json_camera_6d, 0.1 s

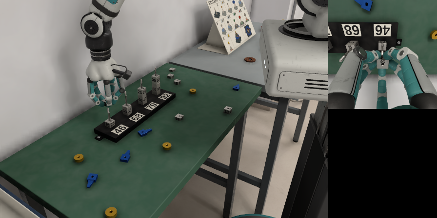R -184 -27 960, 2 85 53, -100 3 -1, 22, tips 0 -18 146, 16 -6 145, 10 16 146, -12 16 147, -16 -6 147. Base. Camera 599, -2 -85 -53
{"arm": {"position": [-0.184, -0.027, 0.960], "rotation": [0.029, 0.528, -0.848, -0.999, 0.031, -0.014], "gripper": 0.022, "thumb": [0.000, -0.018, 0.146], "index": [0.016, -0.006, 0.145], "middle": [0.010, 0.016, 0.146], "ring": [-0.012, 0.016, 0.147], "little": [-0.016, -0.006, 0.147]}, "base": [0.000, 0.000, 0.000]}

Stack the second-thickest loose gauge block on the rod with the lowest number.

{"arm": {"position": [-0.183, -0.026, 0.962], "rotation": [0.034, 0.527, -0.849, -0.999, 0.032, -0.020], "gripper": 0.006, "thumb": [0.000, -0.004, 0.138], "index": [0.005, 0.006, 0.137], "middle": [-0.004, -0.002, 0.133], "ring": [0.000, -0.004, 0.133], "little": [0.005, 0.002, 0.133]}, "base": [0.000, 0.000, 0.000]}
